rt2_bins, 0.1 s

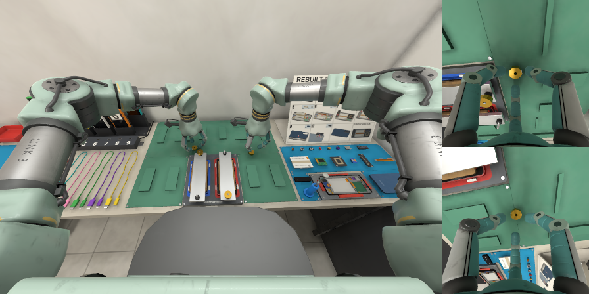R 530 -138 58, 0 0 -100, 79 -61 0, 38, tips 0 -27 146, 23 14 146, -23 13 146. L 558 121 32, 0 0 -100, 90 44 0, 38, tips 0 27 146, 24 -14 147, -23 -13 146. Base. Head 0 48. Camera 106 0 523, 67 0 -75, 0 -100 0

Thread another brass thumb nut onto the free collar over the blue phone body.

0 128 128 127 128 128 128 187 128 128 128 128 128 128 128 128 128 128 128 126 128 128 128 188 128 128 128 128 128 128 128 128 128 128 128 128 128 128
